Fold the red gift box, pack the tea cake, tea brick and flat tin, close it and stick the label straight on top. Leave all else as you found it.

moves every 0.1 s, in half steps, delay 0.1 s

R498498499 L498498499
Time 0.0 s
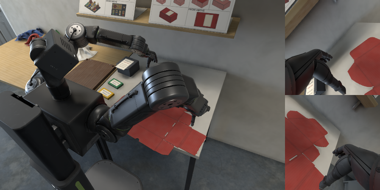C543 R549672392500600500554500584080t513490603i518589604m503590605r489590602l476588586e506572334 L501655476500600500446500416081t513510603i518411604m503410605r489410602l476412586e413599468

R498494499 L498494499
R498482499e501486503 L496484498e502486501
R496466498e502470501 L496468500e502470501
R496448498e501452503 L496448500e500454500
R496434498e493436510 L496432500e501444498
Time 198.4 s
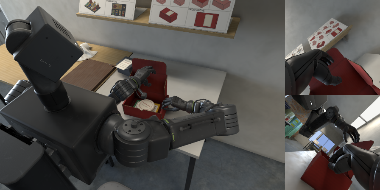C543 R514681416430566527438425523000t513538602i518551606m503551606r489550603l476543592e554622347 L502640435544571555462570440052t513492605i517428605m503428605r490426603l477425592e414670395

L531376561529520471500e495426630
L528398572528520473500e473420635
L531430587528518473500e468430608
L523464574520514481500
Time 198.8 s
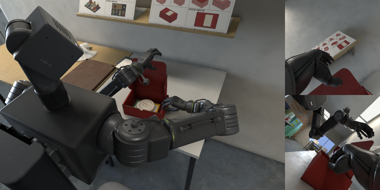C543 R514681416430566527438425523000t513538602i518551606m503551606r489550603l476543592e554622347 L508624443557557559467582453054t513494605i518427605m503427605r490426603l477425592e414662410

L514484551
L504494524
L499496511502502496500
hold
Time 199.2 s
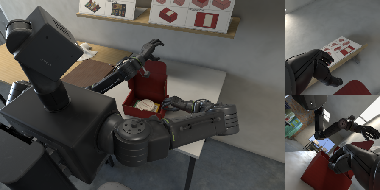C543 R514681416430566527438425523000t513538602i518551606m503551606r489550603l476543592e554622347 L511619453565547560472588462054t513494605i518427605m503427605r490426603l477425592e410656418

hold
L492504470500498504500i500503500m500502500r500501500l500502500
L486508439498496510500t500495499i500508500m500508500r500507500l500507500
L480510409498494514500t500490499i500512500m500512500r500511500l500511500e510516478
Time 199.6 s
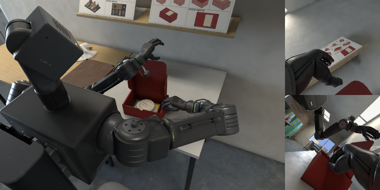C543 R514681416430566527438425523000t513538602i518551606m503551606r489550603l476543592e554622347 L511619451565547560472588462053t513494605i518429605m503428605r490427603l477427592e410657417

L480512400496494518500t500490500i500512500m500512500r500511500l500511500
L485522398498494519500t499489500i500512500m500512500r500512499l500511500
L495532405498494519500t500490500i500505500m500505500l500509500
L514552423498494519500t500491500i500505500m500505500l500505500
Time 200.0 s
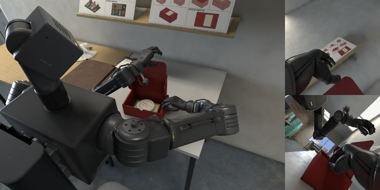C543 R514681416430566527438425523000t513538602i518551606m503551606r489550603l476543592e554622347 L508621438560552561466585460029t513483605i518442605m503441605r490439603l477439592e412659414

L533568443498494519500t500496499i500503499m500502499r500504500l500503500
L548580458495494520500t501484495i499512497m500507498e535512463
L553586467495494520500t500498500i500502500m500502500e536508466
L555586470496494518500t501488496i500505498m500503499r500501500e538500476
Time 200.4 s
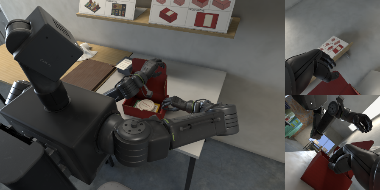C543 R514681416430566527438425523000t513538602i518551606m503551606r489550603l476543592e554622347 L513632427551560562458580457008t513470602i517451604m503448604r490446602l477445592e418663406

L556588473498494519500t499506502i500496501m500499501e537488491
L552590478498494519500i500497501e535476510
L546594486498494519500e534468522
L530592501498494519500e523468526
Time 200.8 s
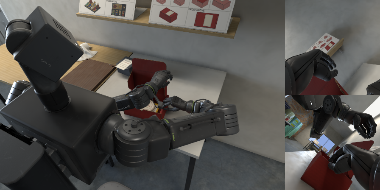C543 R514681416430566527438425523000t513538602i518551606m503551606r489550603l476543592e554622347 L522646423542565563452575455011t513472604i517448605m503448605r490447602l477445592e424660406

L518586513496494518500e514480517
L509566515e505490509
L497548512e495504502
L468530512497502501500e463524494
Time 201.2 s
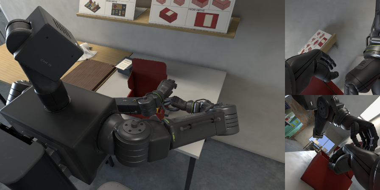C543 R514681416430566527438425523000t513538602i518551606m503551606r489550603l476543592e554622347 L525658424535569563448571452014t512474604i517448605m503448605r490447602l477445592e425658408

L438520515500504496500e430542490
L422510530502506492500e410540500
L423504544502506490500
L437500561502506490500
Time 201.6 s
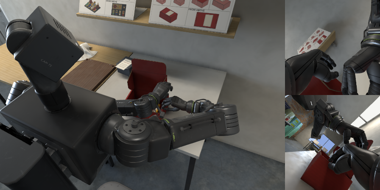C543 R514681416430566527438425523000t513538602i518551606m503551606r489550603l476543592e554622347 L517661427538568562448571453014t512474604i517448605m503448605r490447602l477445592e414664408

L452500570502504490500
L469502576500504491500l499500499
L484504574500504491500
L493504554
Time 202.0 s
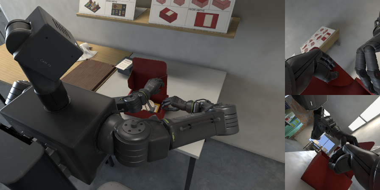C543 R514681416430566527438425523001t513538602i518551606m503551606r489550603l476543592e554622347 L510662437542566562450574455014t512474604i517448605m503448605r490447602l478446591e405663412

L496502533l499500500
hold
hold
Lr499499501
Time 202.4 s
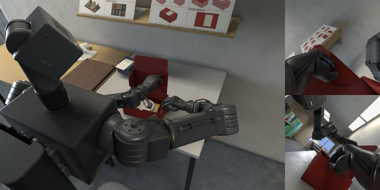C543 R514681416430566527438425523001t513538602i518551606m503551606r489550603l476543592e554622347 L509662442544565561451575456014t512474604i517448605m503448605r490448602l477445591e403662413

hold
hold
hold
R499500502500500500500 Lr500498501
hold
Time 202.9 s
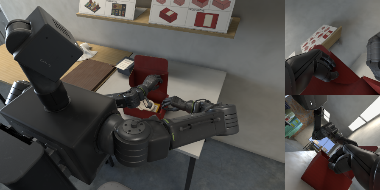C543 R514681416430566527438425523001t513538602i518551606m503551606r489550603l476543592e554622347 L509662442544565562451575456014t512474604i517448605m503448605r489448602l476445591e403662414

hold
R498502499
hold
L499500497t500502500i500498500m500498500r500496500l500498501
R498506499499502497500 L496498472t500507500i500492500m500492500r500489500l500493501
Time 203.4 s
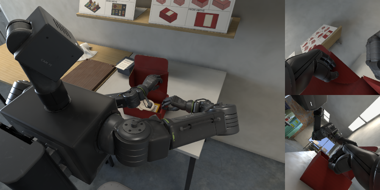C543 R514681416429565527439424523000t513538602i518549606m503549606r489547602l476543592e554622347 L509662443544565562451575456014t512474604i517448605m503448605r489447602l476445591e403662413

R498508499499504497500 L493496433t500512500i500487500m500487500r500482500l500489500
R496510498497506497500 L486486416t500516500i500484500m500484500r500477499l500484500
R496514498497508497500 L475474425t500514500i500487500m500487500r500480498l501488500
R496514498 L467462443i500492500m500492500r500489499l500493500
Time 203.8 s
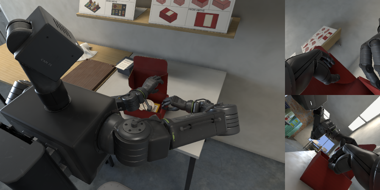C543 R514681416430566528439425524000t513538602i518549606m503549606r489548602l476543592e554621346 L508661434544565562451575456041t512487604i518433605m503433605r490428602l476431592e403665410

R496514498497504497500 L461456456r500498500l500497499e486516478
L471440482500502496500r500504501e492510488
L487422514501502489500m500499500r500506501e502496505
L501404540503504484500l500499500e512480527
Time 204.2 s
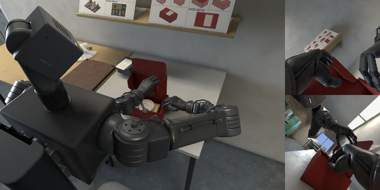C543 R514681416431566529439425526000t513538602i518550606m503550606r489549602l476543592e555621346 L504655427545565561451575456053t512494604i518428605m503428605r490422601l477426592e402667408

L510394555503504479500l500500501e517468541
L513388559504504478500e519464544
L513386557504504478500e523460546
L513384557504506478500
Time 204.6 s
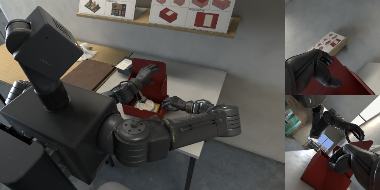C543 R514681416431566529439425526000t513538602i518550606m503550606r489549602l476543592e555621346 L505640434552560561458580457054t512494604i518428605m503427605r490427602l477425592e404663412

L515388558504506478500
L519410568505506476500l500499500
L525442584505506476500
L522470576504504482500
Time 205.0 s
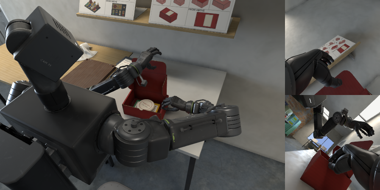C543 R514681416431566529439425526000t513538602i518550606m503550606r489549602l476543592e555621346 L508621445561551560467586461054t512494604i518428605m503427605r490427602l477425592e408656420

hold
L506496525
hold
hold
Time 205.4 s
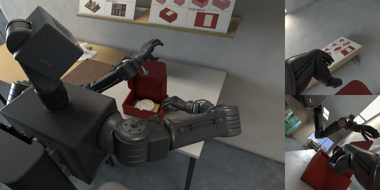C543 R514681416431566529439425526000t513538602i518550606m503550606r489549602l476543592e555621346 L511619453565547560472588462054t512494604i518428605m503427605r490427602l477425592e409655421

hold
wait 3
L496500498
hold
hold
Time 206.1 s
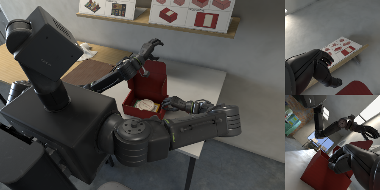C543 R514681416431566529439425526000t513538602i518550606m503550606r489549602l476543592e555621346 L511619453565546560472588462054t512494604i518428605m503427605r490427602l477425592e408655420

hold
L498514504499500497500e493502501
L499526506499502497500e488508497
L499528506
L497518501
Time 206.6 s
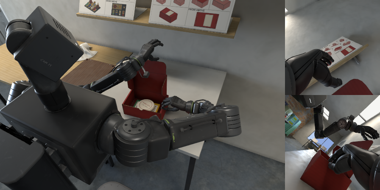C543 R514681416431566529439425526000t513538602i518550606m503550606r489549602l476543592e555621346 L511621453566546560473588462053t512493604i518428605m503427605r490427602l477425592e407655420

L494510493498506499500t501503500
L491508481498512495500
L484508468499520488500t501508500
L479510455502526481500t501510500
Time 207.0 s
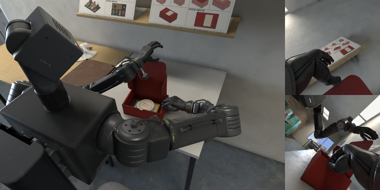C543 R514681416431567529439425526000t513538602i518550606m503550606r489549602l476543592e555621346 L510622451568545557473589463047t512487604i518428605m503427605r490427602l477425592e405657420

L471516438513524477500t501512500
L466526425521518474500t501513500e451564429
L467540419526510477500t500515500e458574406
L469552424522504481500t500518499e463572395
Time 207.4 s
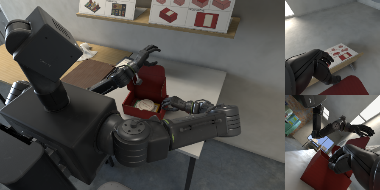C543 R514681416431567529439425526000t513538602i518550606m503550606r489549602l476543592e555621346 L506622443578536551478593469045t513485605i518428605m503427605r490427602l477425592e399662415

L479564440508502493500t500522499e469554415
L488572459490500507500t499527498
L490570478476500518500t499527497
L488560488467500524500t499517497
